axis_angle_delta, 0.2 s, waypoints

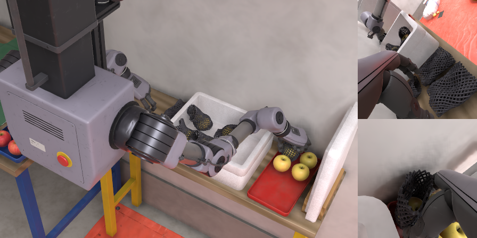R 665 -418 47, 9 0 -100, 62 -78 6, 59, tips 14 6 124, 23 80 125, 5 81 125, -11 40 64, -27 38 57. L 498 141 102, 26 0 -97, 0 100 0, 82, tips 15 2 124, 25 -95 126, 5 -95 126, -11 -40 66, -27 -38 59. Base. Camera -653 -692 1376, 63 36 -69, 53 -85 3

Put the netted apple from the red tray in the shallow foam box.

right position: -0.2 0.2 -1.4; rotation: 0.46 0.88 -0.09 0.3; gripper: 4.7; thumb: 0.1 1.2 0.0; index: 0.0 -0.4 0.0; middle: 0.0 -0.6 -0.1; ring: 0.0 0.0 -0.3; little: 0.0 0.0 -0.2
left position: -0.1 0.1 0.0; thumb: 0.0 0.0 0.0; index: 0.0 0.0 0.0; ring: 0.0 0.0 0.0; little: 0.0 0.0 0.0
base: 0.0 0.0 0.0
